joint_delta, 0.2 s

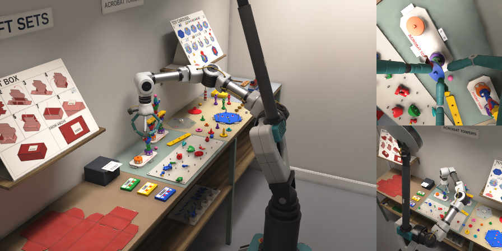R joints 132 15 -110 63 -64 88 -73, 700 2 79, 0 2 -100, 44 -90 -2, 30, tips 0 -20 164, 19 11 168, -18 13 164. Torso joints 129. Camera -229 1682 1002, 35 -84 -40, -92 -39 0

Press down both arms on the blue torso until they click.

R487500492509488486505505t500495506i500500500m497499506 T498
